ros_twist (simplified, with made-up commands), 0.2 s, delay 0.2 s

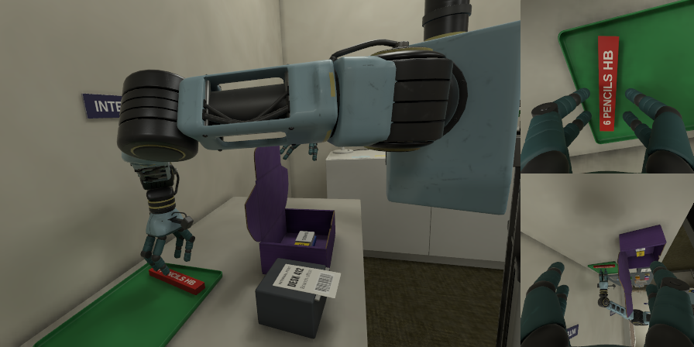R 533 -289 237, 0 71 -70, -100 0 0, 112, tips 19 -66 131, 19 66 131, -19 66 131, -19 -66 131. L 562 271 60, 0 0 -100, -12 99 0, 46, tips 19 32 131, 19 -31 131, -19 -31 131, -19 31 131. Base. Camera -1 562 382, 64 -74 -20, -77 -64 -9

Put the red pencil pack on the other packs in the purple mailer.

right_twist: {linear: {x: 0.000, y: 0.000, z: 0.000}, angular: {x: 0.00, y: 0.00, z: 0.00}}
right_gripper: {position: 0.112}
right_thumb: {thumb_x: 0.000, thumb_y: 0.000, thumb_z: 0.000}
right_index: {index_x: 0.000, index_y: 0.000, index_z: 0.000}
right_middle: {middle_x: 0.000, middle_y: 0.000, middle_z: 0.000}
right_ring: {ring_x: 0.000, ring_y: 0.000, ring_z: 0.000}
left_twist: {linear: {x: -0.002, y: -0.001, z: -0.069}, angular: {x: 0.00, y: 0.00, z: 0.00}}
left_gripper: {position: 0.047}
left_thumb: {thumb_x: 0.000, thumb_y: 0.000, thumb_z: 0.000}
left_index: {index_x: 0.000, index_y: 0.000, index_z: 0.000}
left_middle: {middle_x: 0.000, middle_y: 0.000, middle_z: 0.000}
left_ring: {ring_x: 0.000, ring_y: 0.000, ring_z: 0.000}
cmd_vel: {linear: {x: 0.000, y: 0.000}, angular: {z: 0.00}}
